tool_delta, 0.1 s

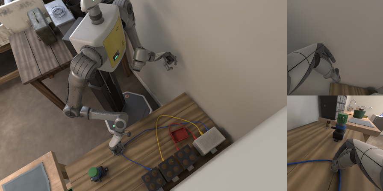R -250 1169 240, 26 90 -36, -81 0 -59, 0, tips 19 45 124, 20 58 125, 7 48 68, -11 46 61. L 120 879 711, 64 57 -51, -63 0 -78, 13, tips 16 -30 122, 18 -71 123, 7 -47 80, -11 -43 71. Base. Camera 2023, -7 86 50, 100 9 0

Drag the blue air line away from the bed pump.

R480488491497501506500t501509496i501491495m500500500r500499500 L500500500500500500499t500500500i500501500m500500500r500500500 B500500500
